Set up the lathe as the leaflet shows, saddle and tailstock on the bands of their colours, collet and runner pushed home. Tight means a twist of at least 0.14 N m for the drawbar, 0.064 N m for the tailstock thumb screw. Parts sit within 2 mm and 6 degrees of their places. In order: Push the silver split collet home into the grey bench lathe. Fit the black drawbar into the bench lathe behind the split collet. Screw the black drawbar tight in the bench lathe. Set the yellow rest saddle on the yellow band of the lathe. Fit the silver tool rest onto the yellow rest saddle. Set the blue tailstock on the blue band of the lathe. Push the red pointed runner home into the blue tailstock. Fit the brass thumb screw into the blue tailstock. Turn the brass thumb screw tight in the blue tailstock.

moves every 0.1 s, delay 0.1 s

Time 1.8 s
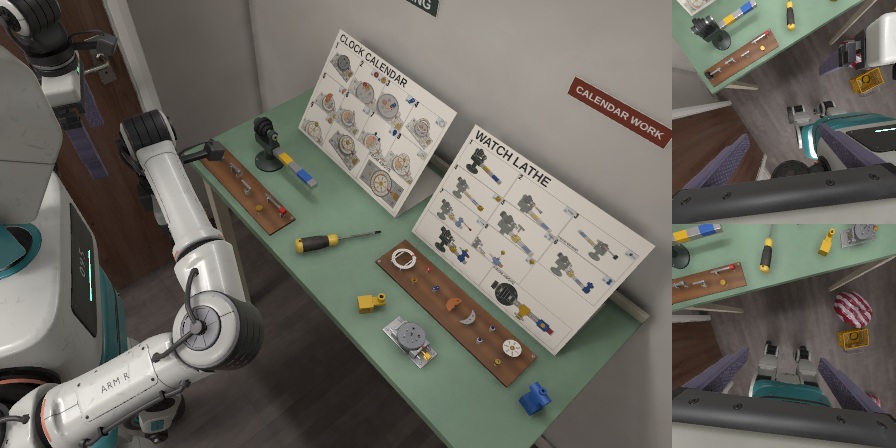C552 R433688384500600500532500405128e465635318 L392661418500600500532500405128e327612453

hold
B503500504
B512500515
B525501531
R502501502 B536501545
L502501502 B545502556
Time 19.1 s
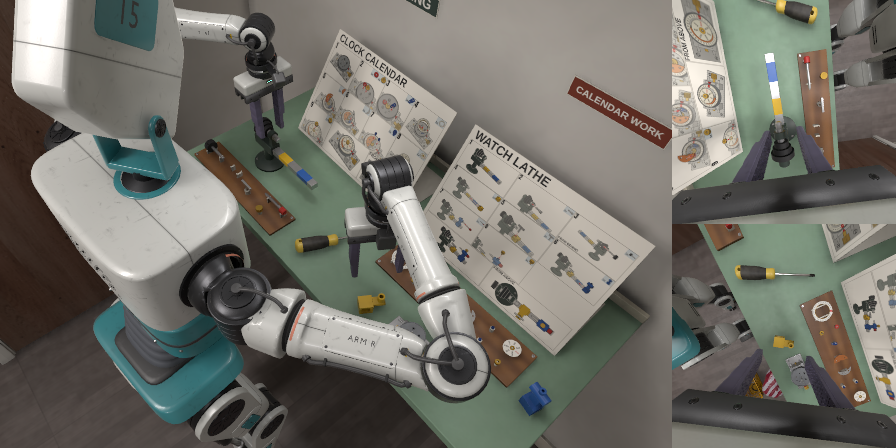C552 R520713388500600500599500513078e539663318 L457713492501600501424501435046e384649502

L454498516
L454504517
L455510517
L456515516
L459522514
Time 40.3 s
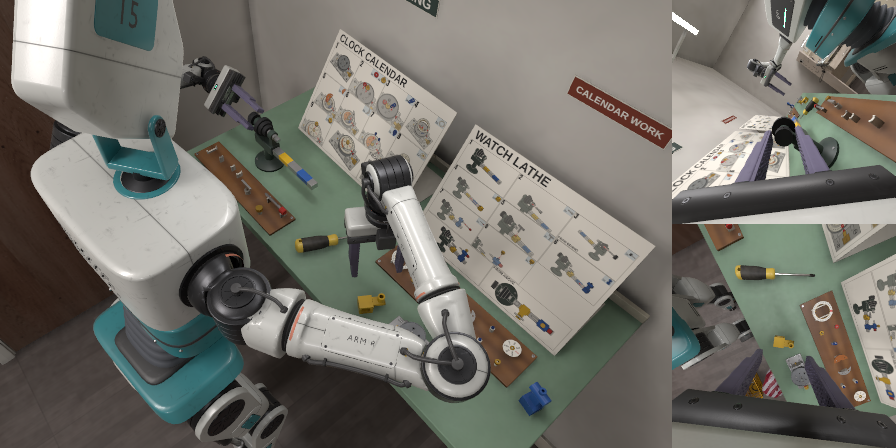C552 R520713389500600500599500513078e539663318 L447721509564500423442565451042e372693498

L500500500462500545500
L500500500462500545500
L500500500463500545500e501492503
L500500500463500545500
L500500500463500545500
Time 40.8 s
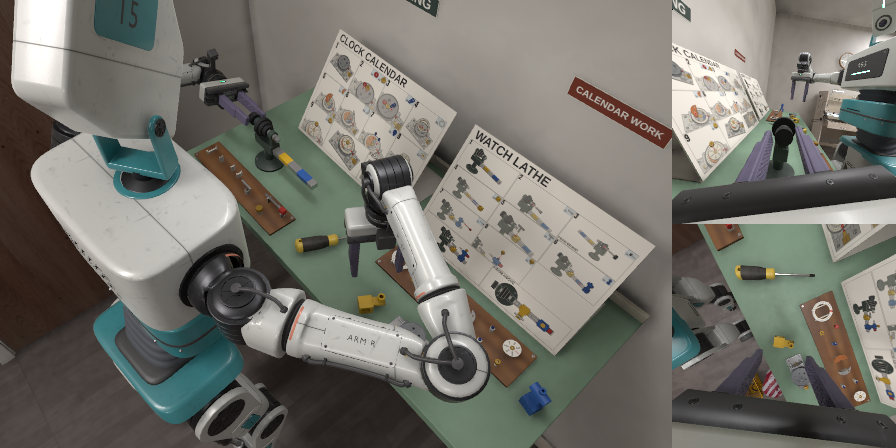C552 R520713389500600500599500513078e539663318 L447721509565500424430461441042e372690499

L500500500462500544500
L500500500465500541494
L500500500478500526500
L500500500492500510500
hold
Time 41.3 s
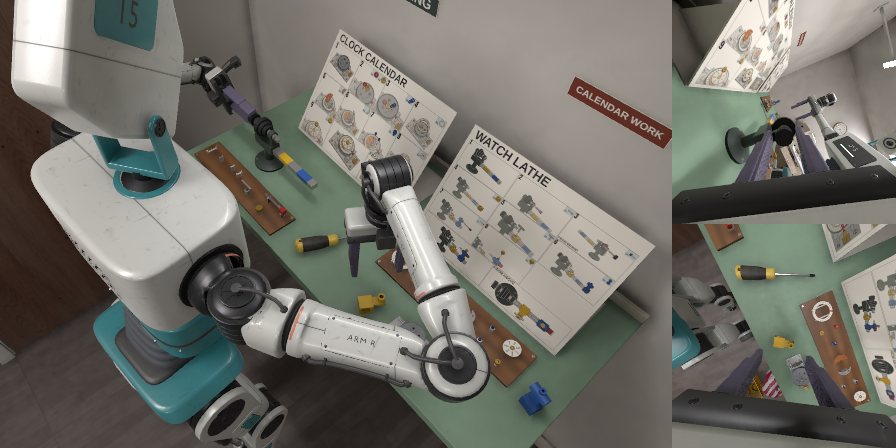C552 R520713389500600500599500513078e539663318 L447721509565500424485402487041e372688500

L500500500500500500494
hold
L500500500500500500494
hold
hold
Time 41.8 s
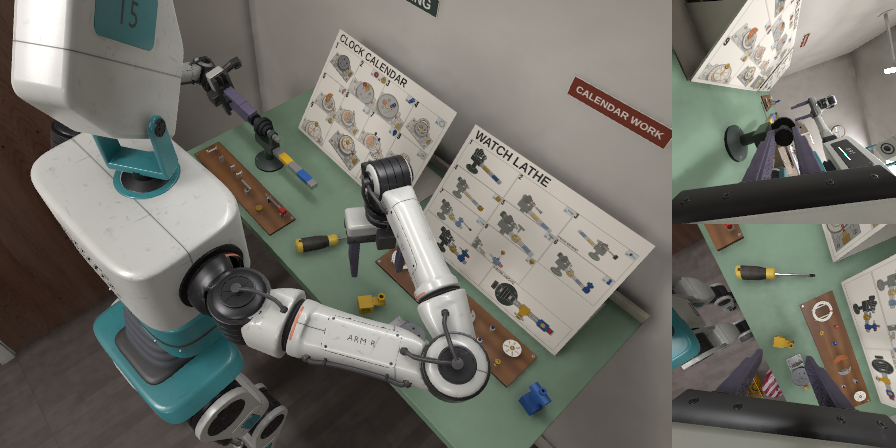C552 R520713389500600500599500513078e539663318 L447721509565500424486402488031e372688500

L500500500516500481500
L500500500532500462500
L500500500537500456500
L500500500537500455500
L500500500538500455500
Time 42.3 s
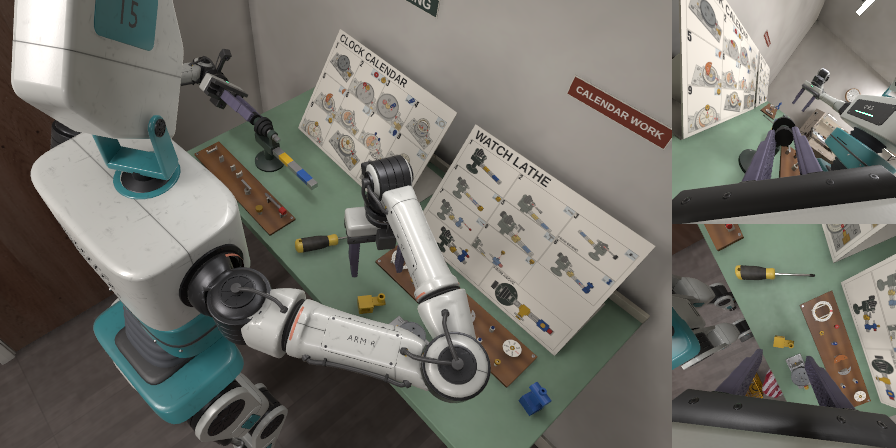C552 R520713389500600500599500513078e539663318 L447721509565500424441437450030e372690500

L500500500538500455500e500501500
L500500500537500455500
L500500500537500455500
L500500500538500455500
L500500500538500455500
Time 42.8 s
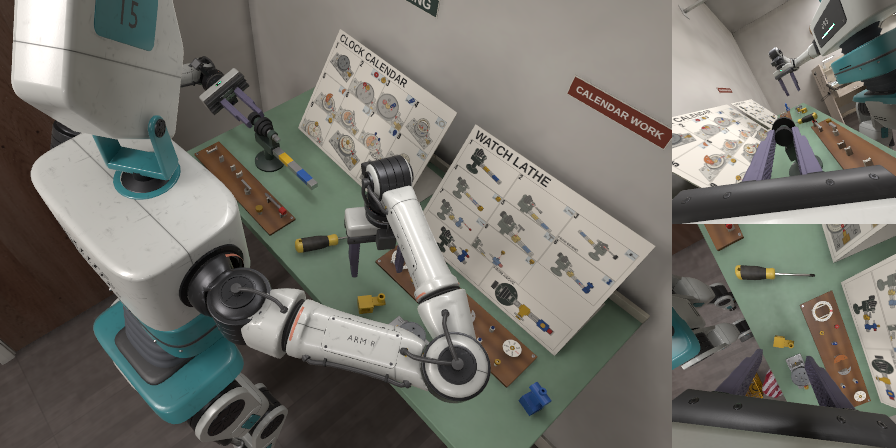C552 R520713388500600500599500513078e539663318 L447721509564500424431542441030e372692499

L500500500537500455500
L500500500537500455500
L500500500538500455500
L500500500538500455500
L500500500537500455500
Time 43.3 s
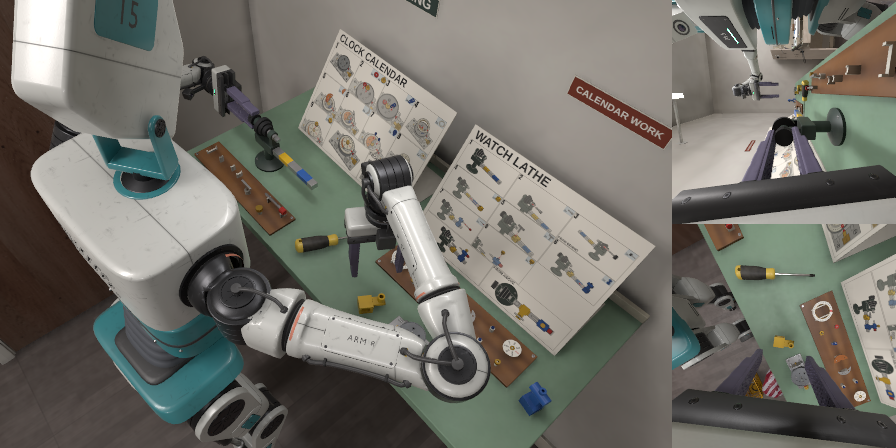C552 R520713389500600500599500513078e539663318 L447721509564500423506600506030e371696497

L500500500537500456500
L500500500537500455500e500500499
L500500500538500455500
L500500500538500455500
L500500500537500455500
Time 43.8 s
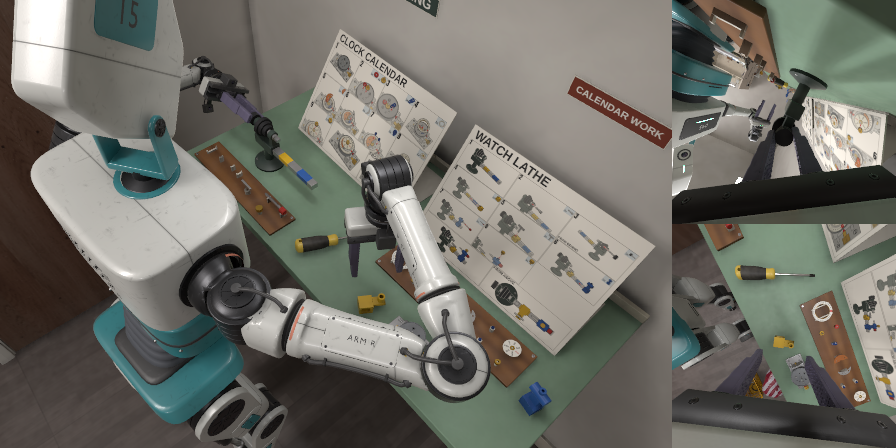C552 R520713389500600500599500513078e539663318 L447721509564500424571537560030e371697497

L500500500537500455500
L500500500535500458511
L500500500522500474500
hold
L500500500501500498500
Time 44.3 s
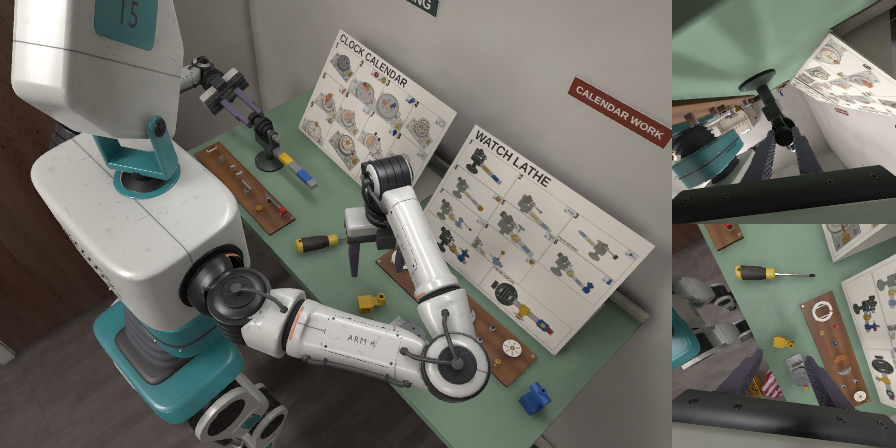C552 R520713389500600500599500513078e539663318 L447721509565500424571464560034e371699496

hold
hold
L500500500497500504500
L500500500484500519500
L500500500470500536500
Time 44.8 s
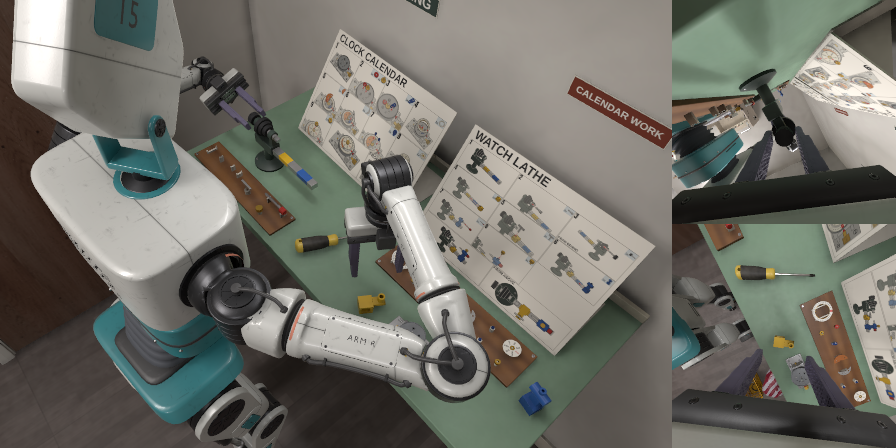C552 R520713389500600500599500513078e539663318 L447721509565500424575479563041e371699496

L500500500464500544500
L500500500463500545500
L500500500462500544500
L500500500462500544500
L500500500462500545500
